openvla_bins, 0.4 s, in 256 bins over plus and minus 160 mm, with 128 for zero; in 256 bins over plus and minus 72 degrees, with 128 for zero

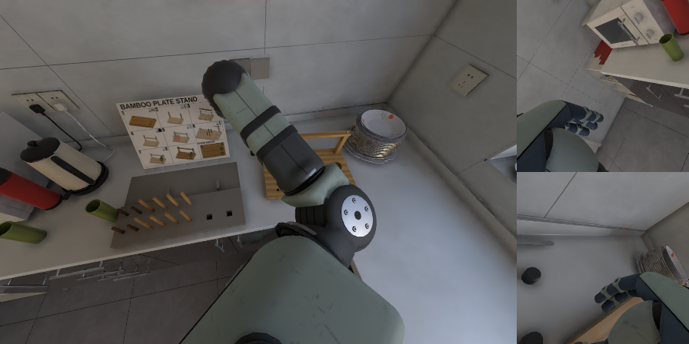R -13 -178 781, 0 56 83, 86 -42 28, 47, tips 13 9 104, 20 69 105, 6 69 105, -8 34 55. L -571 333 194, -1 55 84, 99 10 -6, 81, tips 13 10 103, 18 -89 104, 3 -89 105, -11 -90 102. Base. Head -48 56. Camera 1501, 0 -55 -83

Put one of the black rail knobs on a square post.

116 157 173 128 121 118 150 128 128 128 128 128 128 128 128 128 128 128 128 128 128 128 128 128 128 255 128 128 128 128 128 128 128 128 128 128 128 128 128 128 128 128 128
